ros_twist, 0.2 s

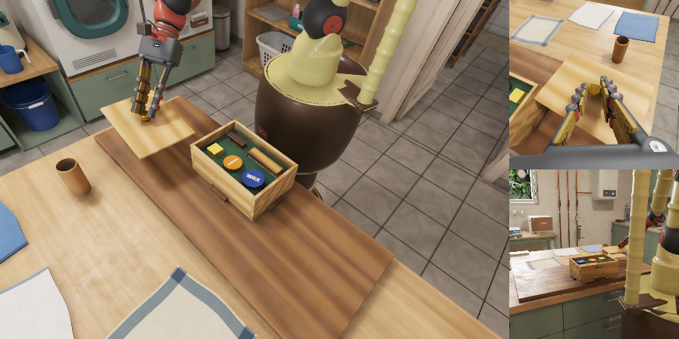R 577 -14 1035, 56 45 -70, 62 -78 0, 25. Camera 693 616 1505, -40 -52 -76, -84 53 8

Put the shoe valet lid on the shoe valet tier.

twist: {linear: {x: -0.040, y: 0.059, z: 0.115}, angular: {x: 0.00, y: 0.00, z: 0.00}}
gripper: {position: 0.015}
